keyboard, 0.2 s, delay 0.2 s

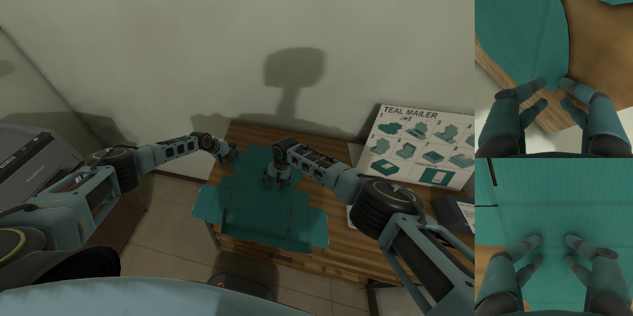R 161 669 386, 0 100 0, -97 0 23, 35, tips 19 -27 131, 19 24 131, -19 25 131, -19 -26 131. L -26 663 529, 50 80 33, -81 57 -13, 17, tips 19 15 129, 19 -18 131, -19 -18 131, -19 18 131. Base. Camera 1547, 0 79 61, 100 0 0

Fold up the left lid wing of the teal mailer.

R> x10 index 0 6 1 L> d1 w1 z5
